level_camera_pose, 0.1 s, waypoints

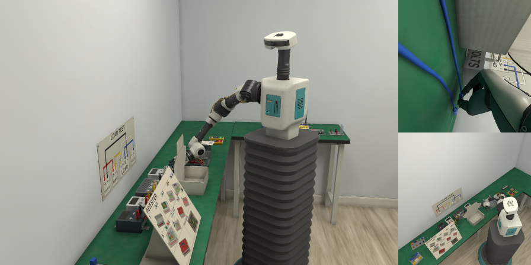R -197 898 2109, -80 55 24, -32 -5 -95, 1, tips 15 35 125, 16 57 126, 7 45 63, -10 43 56, -22 42 51. Base. Camera 920, 0 30 96, 100 1 0
R451724777420555524468495405001t500500500i500500500m500500500r500500500l500500500 B500500500

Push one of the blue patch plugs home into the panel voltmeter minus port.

R447718786420554526467496406000t501509497i501491497r500499501l501500501 B501500500
